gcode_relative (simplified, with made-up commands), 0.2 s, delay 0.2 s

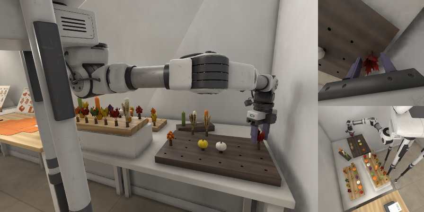R 756 -358 81, 0 1 -100, 93 -35 0, 54. Base. Camera 49 -531 382, 65 72 -23, 73 -68 -5

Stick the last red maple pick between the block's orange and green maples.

G91 G1 X0.0 Y0.0 Z0.0 A0.0 B0.0 C0.0 S32.6
